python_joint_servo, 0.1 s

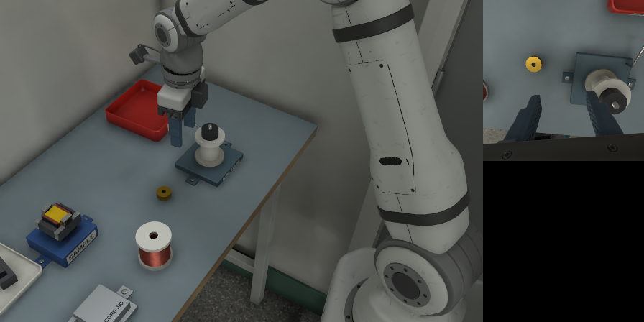R joints 26 27 107 0 46 -27, 516 -226 142, 0 0 -100, 1 -100 0, 52. Torso joints 484. Base. Camera 188 480 821, 20 -69 -70, -94 -33 5
arm.servo_j([0.461, 0.471, 1.861, 0.005, 0.809, -0.472])
arm.gripper.move(0.052)
torso.move(0.484)
base.move(0.000, 0.000, 0.000)

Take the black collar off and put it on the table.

arm.servo_j([0.555, 0.495, 1.833, -0.010, 0.821, -0.430])
